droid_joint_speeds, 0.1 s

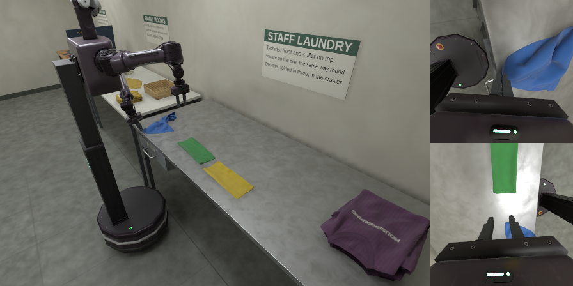R joints 101 40 -114 107 -72 3 65, 452 -171 1066, 0 0 -100, -100 0 0, 34. L joints 53 41 -127 113 -13 -57 25, 243 118 830, 28 -7 -96, 93 -24 29, 2. Torso joints 901. Base. Camera -226 -1499 1693, 48 69 -54, 81 -59 -4

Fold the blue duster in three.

[0.00, 0.00, 0.00, -0.01, 0.00, 0.00, -0.01, 0.70, -0.16, 0.18, 0.73, 0.22, -1.10, 0.01, 0.57, 0.96, 0.001, 0.000, 0.000, 0.00]
